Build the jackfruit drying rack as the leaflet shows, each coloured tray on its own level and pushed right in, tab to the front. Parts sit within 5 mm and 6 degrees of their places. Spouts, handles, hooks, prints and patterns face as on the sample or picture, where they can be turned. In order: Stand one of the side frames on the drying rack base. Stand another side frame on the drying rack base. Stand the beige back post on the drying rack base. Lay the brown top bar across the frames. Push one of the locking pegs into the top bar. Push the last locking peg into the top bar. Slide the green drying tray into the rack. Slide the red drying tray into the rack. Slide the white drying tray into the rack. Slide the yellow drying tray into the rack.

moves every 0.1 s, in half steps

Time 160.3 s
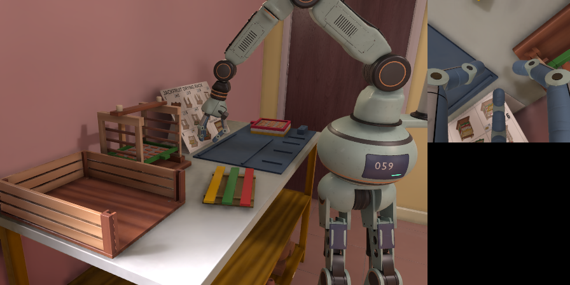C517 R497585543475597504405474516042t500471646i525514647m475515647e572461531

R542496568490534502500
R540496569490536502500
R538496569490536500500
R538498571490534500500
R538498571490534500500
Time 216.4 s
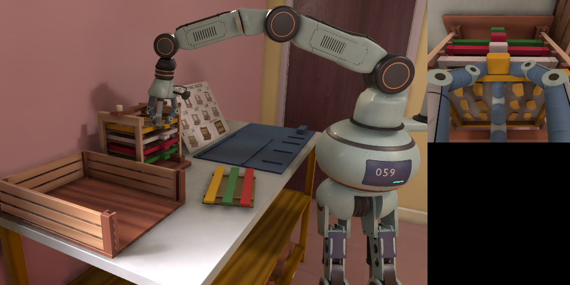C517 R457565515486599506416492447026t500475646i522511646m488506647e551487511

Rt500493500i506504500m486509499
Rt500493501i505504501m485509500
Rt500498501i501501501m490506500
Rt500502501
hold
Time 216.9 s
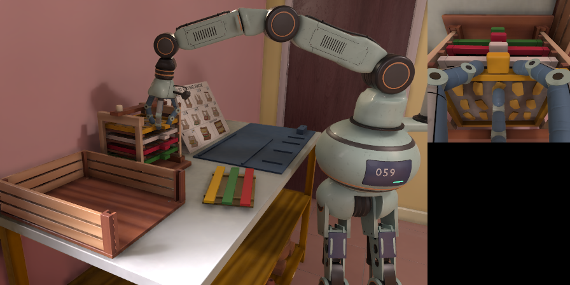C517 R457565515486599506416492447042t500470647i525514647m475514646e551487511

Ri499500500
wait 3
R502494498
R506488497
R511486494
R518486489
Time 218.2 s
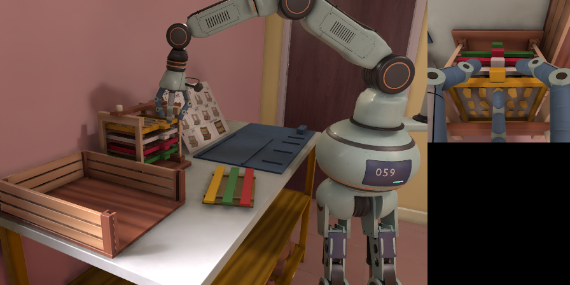C517 R468558508486599506416491447052t500465647i529517647m471517646e560470507

R558466468
R556468471
R550472474
R539478477
R528484483
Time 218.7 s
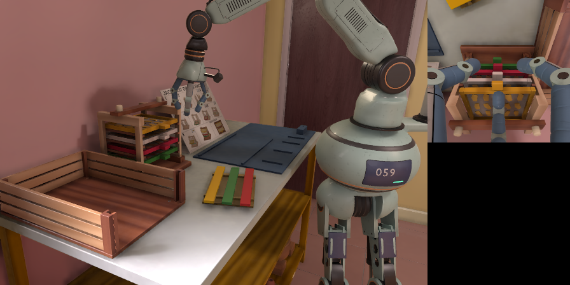C517 R482550501486599506416491447054t500465647i530517647m470517646e572456503

R515492493
hold
hold
hold
hold
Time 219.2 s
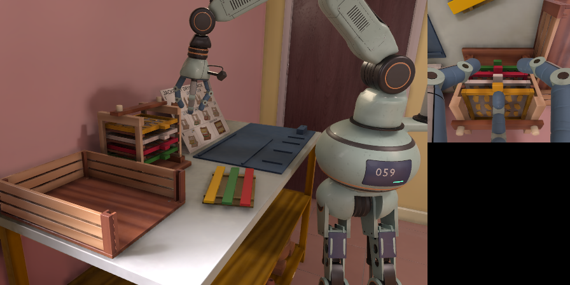C517 R484549500486599506416492447054t500465647i530517647m470517646e573455502

hold
hold
hold
hold
hold
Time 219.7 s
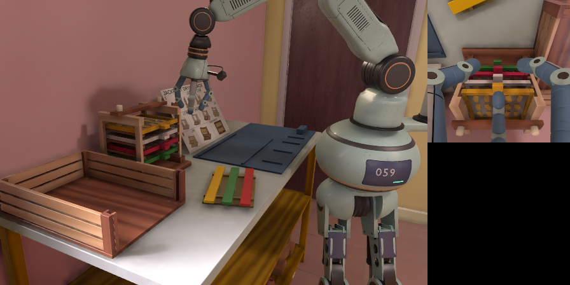C517 R484549500486599506416492447054t500465647i530517647m470517646e573455502

hold
hold
hold
hold
hold
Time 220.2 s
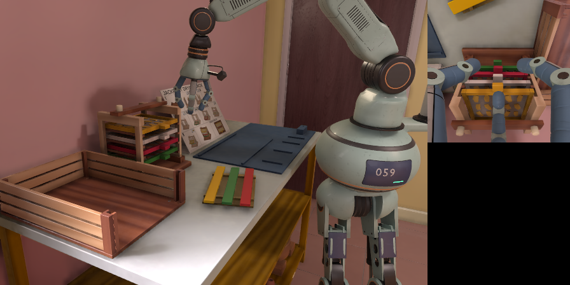C517 R484549500486599506416492447054t500465647i530517647m470517646e573455502

done
